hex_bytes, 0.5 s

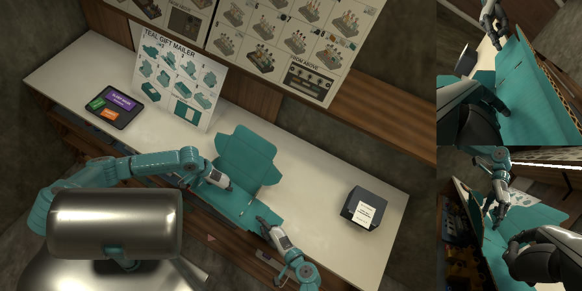R 222 1136 347, -26 87 43, -29 -49 82, 0, tips 33 78 94, 29 110 122, 5 40 64. L 59 1128 525, 10 97 23, -94 1 35, 43, tips 13 -7 124, 15 -87 126, 6 -44 73. Base. Camera 1945, 4 85 53, 100 -5 0

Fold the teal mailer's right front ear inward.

A5D5CF80188278F6CCFFF800800800800800800800800800800800800800800800826800800800800800800800800800800800800
